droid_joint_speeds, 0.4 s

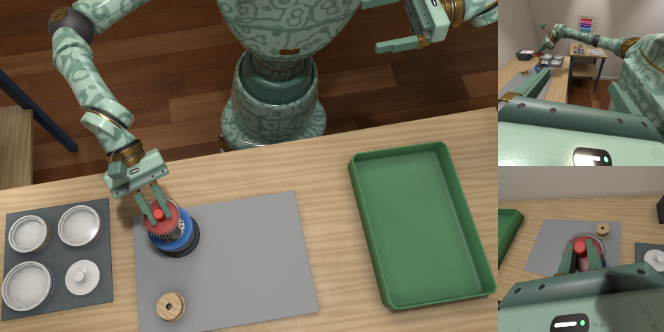R joints 78 64 -58 97 92 -59 -158, 648 -337 223, 73 32 -60, 40 -92 0, 20. L joints 63 72 -31 137 -52 50 -58, 343 113 371, 3 -98 -17, -99 -1 -13, 110. Torso joints 274. Camera 851 -173 1001, -35 3 -94, 8 100 0

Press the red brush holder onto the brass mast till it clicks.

[-0.05, -0.03, -0.02, -0.04, -0.05, 0.04, -0.02, 1.00, 0.01, -0.01, -0.01, -0.01, -0.01, 0.01, 0.01, 0.00, -0.001]
